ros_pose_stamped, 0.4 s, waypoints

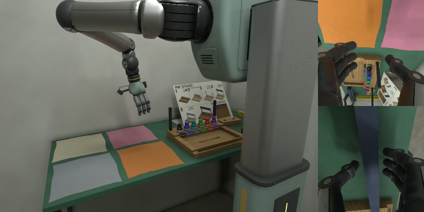R 274 -482 46, -4 1 -100, -100 2 4, 46, tips 0 -32 145, 23 31 147, 0 31 147, -23 31 147. L 445 224 214, 0 -17 -98, 100 -2 0, 54, tips 0 37 145, 23 -35 147, 0 -35 146, -23 -35 146. Base. Camera -478 554 490, 88 -41 -26, -43 -90 -3
right_pose: {position: {x: 0.2745, y: -0.4819, z: 0.0456}, orientation: {x: 0.700, y: -0.714, z: -0.016, w: 0.011}}
right_gripper: {position: 0.0462}
right_thumb: {thumb_x: 0.0000, thumb_y: -0.0325, thumb_z: 0.1452}
right_index: {index_x: 0.0230, index_y: 0.0307, index_z: 0.1466}
right_middle: {middle_x: 0.0000, middle_y: 0.0314, middle_z: 0.1469}
right_ring: {ring_x: -0.0230, ring_y: 0.0307, ring_z: 0.1467}
left_pose: {position: {x: 0.4448, y: 0.2243, z: 0.2138}, orientation: {x: 0.711, y: 0.698, z: -0.061, w: 0.061}}
left_gripper: {position: 0.0543}
left_thumb: {thumb_x: 0.0000, thumb_y: 0.0371, thumb_z: 0.1449}
left_index: {index_x: 0.0230, index_y: -0.0353, index_z: 0.1466}
left_middle: {middle_x: 0.0000, middle_y: -0.0349, middle_z: 0.1464}
left_ring: {ring_x: -0.0230, ring_y: -0.0348, ring_z: 0.1463}
base: {forward: 0.0000, left: 0.0000, turn_left: 0.000}

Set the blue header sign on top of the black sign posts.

right_pose: {position: {x: 0.2746, y: -0.4818, z: 0.0456}, orientation: {x: 0.700, y: -0.714, z: -0.016, w: 0.011}}
right_gripper: {position: 0.0297}
right_thumb: {thumb_x: 0.0000, thumb_y: -0.0237, thumb_z: 0.1452}
right_index: {index_x: 0.0230, index_y: 0.0225, index_z: 0.1466}
right_middle: {middle_x: 0.0000, middle_y: 0.0216, middle_z: 0.1469}
right_ring: {ring_x: -0.0230, ring_y: 0.0225, ring_z: 0.1466}
left_pose: {position: {x: 0.4449, y: 0.2244, z: 0.2137}, orientation: {x: 0.711, y: 0.698, z: -0.062, w: 0.061}}
left_gripper: {position: 0.0536}
left_thumb: {thumb_x: 0.0000, thumb_y: 0.0367, thumb_z: 0.1449}
left_index: {index_x: 0.0230, index_y: -0.0352, index_z: 0.1463}
left_middle: {middle_x: 0.0000, middle_y: -0.0346, middle_z: 0.1464}
left_ring: {ring_x: -0.0230, ring_y: -0.0347, ring_z: 0.1464}
base: {forward: -0.0001, left: 0.0001, turn_left: 0.000}
